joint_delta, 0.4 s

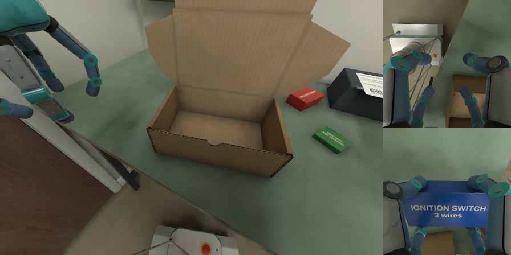R joints 43 88 -57 144 82 -79 -53, 251 -324 918, -7 2 -100, -51 86 6, 76, tips 0 -45 123, 45 0 123, 0 45 123, -44 0 123. L joints 57 55 -56 142 -101 102 140, 279 203 951, 1 3 -100, 70 72 3, 60, tips 0 37 123, 37 0 123, 0 -37 123, -37 0 123. Torso joints 469. Base. Head 8 48. Camera 154 11 1060, 66 9 -74, 14 -99 0

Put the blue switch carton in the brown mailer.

R508503505496521495493485t500512498i482500497m500482497r517500497 L500500500500500500500501t500500500i500500500m500500500r500500500 B500500500 E500500
